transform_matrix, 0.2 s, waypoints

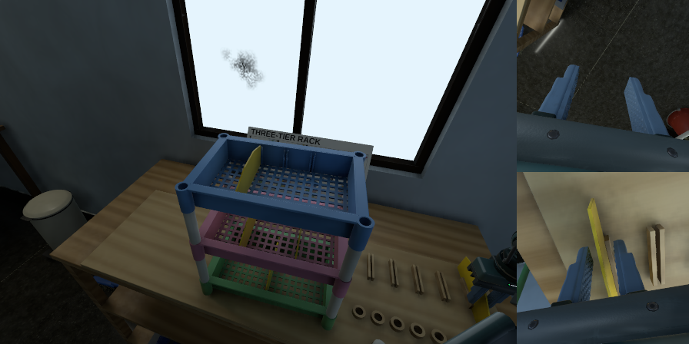R 189 -640 61, 0 0 -100, 64 77 1, 24. L 401 303 392, 1 0 -100, -94 35 -1, 50. Base. Head -22 37. Camera 111 -32 665, 75 -29 -60, -37 -93 0
right matrix: -0.768 0.641 0.004 0.189 0.641 0.768 0.005 -0.640 -0.001 0.006 -1.000 0.061; gripper: 0.024
left matrix: -0.353 -0.936 0.009 0.401 -0.936 0.353 0.005 0.303 -0.008 -0.007 -1.000 0.392; gripper: 0.050
base: 0.000 0.000 0.000
head: -0.376 0.640

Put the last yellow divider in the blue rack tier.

right matrix: -0.767 0.642 0.007 0.189 0.642 0.767 0.004 -0.640 -0.002 0.008 -1.000 0.060
